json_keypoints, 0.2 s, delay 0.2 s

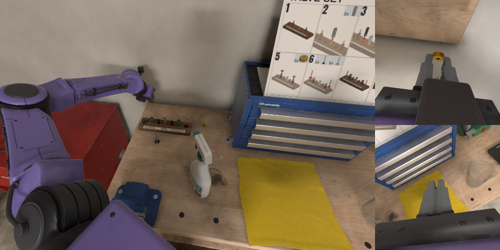R 462 -227 1272, 76 7 -64, 9 -100 -1, 4. L 571 592 988, 52 20 -83, -35 94 0, 20. Base. Head 35 48. Camera 115 45 1546, 55 38 -74, 57 -82 0
{"right": {"points": [370.4, -235.5, 1348.8, 460.9, -215.0, 1271.8, 463.0, -238.9, 1271.6]}, "left": {"points": [508.2, 568.1, 1087.1, 564.0, 610.4, 987.6, 577.9, 573.1, 987.5]}, "base": [0.0, 0.0, 0.000], "head": [0.609, 0.838]}

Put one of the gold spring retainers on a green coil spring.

{"right": {"points": [369.9, -235.7, 1349.2, 460.5, -215.3, 1272.3, 462.6, -239.1, 1272.1]}, "left": {"points": [454.5, 521.0, 1088.6, 510.8, 560.8, 988.9, 523.1, 528.1, 988.9]}, "base": [0.1, 0.0, 0.000], "head": [0.607, 0.838]}
